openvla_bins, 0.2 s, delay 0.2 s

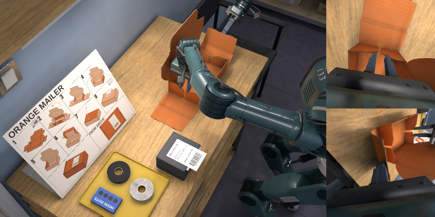R 256 -316 1532, -53 80 27, -36 8 -93, 0. L 85 -85 1388, -2 59 81, -86 -43 29, 22. Base. Camera 1143, 0 -59 -81

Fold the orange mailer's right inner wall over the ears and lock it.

118 127 120 130 128 132 67 128 128 128 128 128 128 54 128 128 128
